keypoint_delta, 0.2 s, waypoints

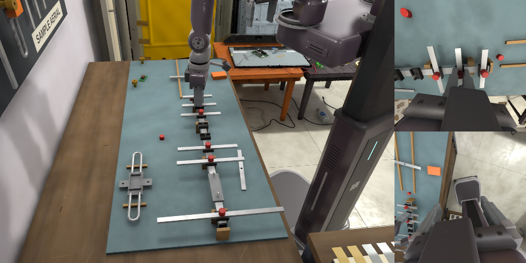R 247 407 1188, 0 100 0, 85 0 53, 94. L 16 588 900, 1 100 0, 15 0 99, 15. Base. Camera 667, 1 63 78, 100 -2 0

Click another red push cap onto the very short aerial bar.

R500500500499500500499500500 L500501500502500514498500488 B500500500
